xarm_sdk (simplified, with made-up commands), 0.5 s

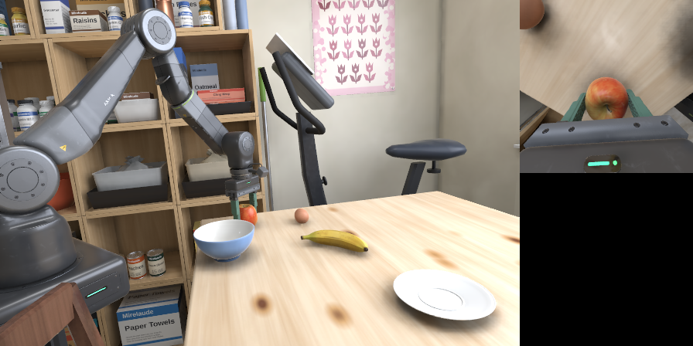R 142 536 34, 0 0 -100, 0 -100 0, 71. Camera 756 -169 338, -60 78 -18, 80 60 -8
arm.set_servo_cartesian([142.0, 536.0, 33.9, 179.8, -0.1, 0.0])
arm.set_gripper_position(549)

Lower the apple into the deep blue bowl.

arm.set_servo_cartesian([158.1, 503.0, 117.5, 179.8, -0.1, 0.0])
arm.set_gripper_position(518)
